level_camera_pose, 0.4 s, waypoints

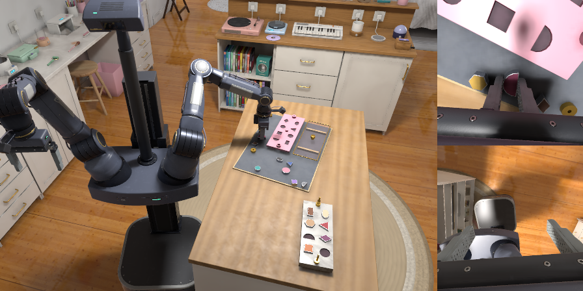R -535 699 739, 0 100 0, -100 0 -2, 110. L 197 1075 1343, 0 100 0, -6 0 -100, 21. Base. Camera 1983, -1 65 76, 100 1 0
R366675435500600500400500498110 L549769586500600500494500400021 B500500500

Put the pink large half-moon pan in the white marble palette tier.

L551761579500600500494500400000
